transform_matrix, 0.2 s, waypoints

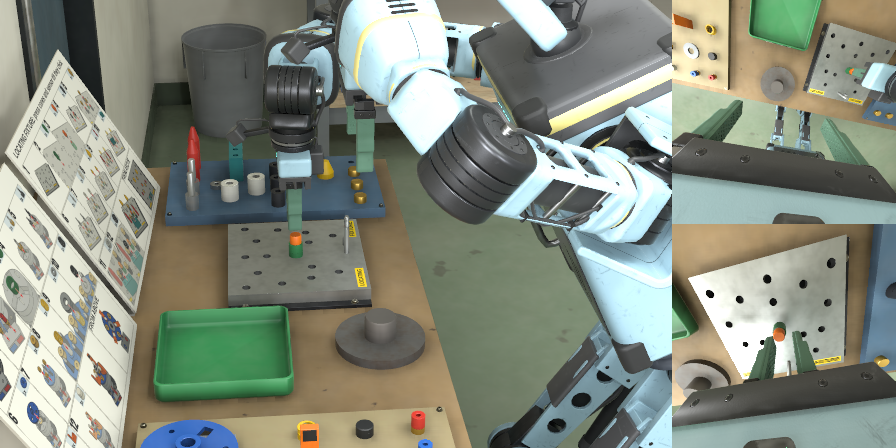R 478 -49 68, 0 0 -100, 1 -100 0, 24. L 400 163 281, 0 0 -100, 0 -100 0, 110. Base. Camera 541 1476 855, -7 -88 -46, -100 9 0
right matrix: 1.000 0.008 0.003 0.478 0.008 -1.000 -0.003 -0.049 0.003 0.003 -1.000 0.068; gripper: 0.024
left matrix: 1.000 0.002 0.001 0.400 0.002 -1.000 -0.001 0.163 0.001 0.001 -1.000 0.281; gripper: 0.110
base: 0.000 0.000 0.000

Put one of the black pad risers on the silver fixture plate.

right matrix: 1.000 0.000 0.001 0.486 0.000 -1.000 0.000 -0.128 0.001 0.000 -1.000 0.072; gripper: 0.038
left matrix: 1.000 0.002 0.001 0.401 0.002 -1.000 -0.001 0.163 0.001 0.001 -1.000 0.281
base: 0.000 -0.001 0.000
